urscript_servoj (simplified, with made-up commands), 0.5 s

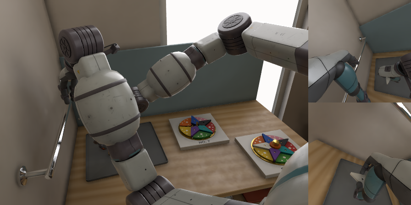R joints 101 30 -122 88 70 -24 35, 764 -32 77, 2 2 -100, 76 65 3, 15, tips 24 32 133, 26 82 135, 9 54 87. L joints 54 -10 -6 106 -10 -115 3, 723 71 359, 0 0 -100, -100 0 0, 119, tips 21 14 152, 30 -130 154, 6 -130 154. Torso joints 561. Base. Camera 104 377 723, 60 -63 -50, -74 -67 -5
right: servoj([1.7664, 0.5254, -2.1233, 1.5319, 1.2131, -0.4234, 0.6091])
right: rq_move(222)
right: set_thumb([0.024, 0.032, 0.133])
right: set_index([0.026, 0.082, 0.135])
right: set_middle([0.009, 0.054, 0.087])
left: servoj([0.9402, -0.1808, -0.1067, 1.8468, -0.1791, -2.0066, 0.0582])
left: rq_move(0)
left: set_thumb([0.021, 0.014, 0.152])
left: set_index([0.030, -0.130, 0.154])
left: set_middle([0.006, -0.130, 0.154])
set_torso([0.561])
set_base([0.000, 0.000, 0.0000])

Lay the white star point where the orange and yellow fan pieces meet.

right: servoj([1.6693, 0.7713, -1.9720, 1.7797, 0.7171, -0.8148, 1.2846])
right: rq_move(226)
right: set_thumb([0.024, 0.033, 0.133])
right: set_index([0.026, 0.079, 0.135])
left: servoj([0.9440, -0.1807, -0.1073, 1.8466, -0.1798, -2.0077, 0.0580])
left: set_thumb([0.021, 0.013, 0.152])
set_base([0.000, 0.000, 0.0001])
